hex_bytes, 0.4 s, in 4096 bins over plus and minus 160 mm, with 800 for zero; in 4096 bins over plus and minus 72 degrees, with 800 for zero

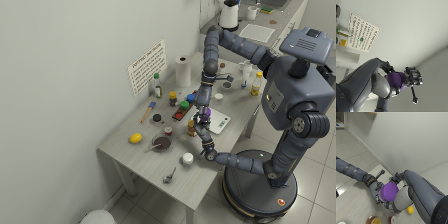R 124 876 803, 0 100 0, -41 0 -91, 50, tips 13 13 124, 24 78 125, 6 78 125, -10 41 58, -22 41 52. L 118 912 801, 26 -93 27, 73 0 -69, 41, tips 17 -17 125, 24 -72 125, 5 -74 125, -10 -43 56, -22 -42 50. Base. Camera 1957, -5 73 68, 100 7 0

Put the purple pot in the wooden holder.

80080B801801807B6CA3180D8038008008008007F97F37FA80180A7ED7F98157E0800800800800800800BB0800800800800800800800800800800800800800800800800800800
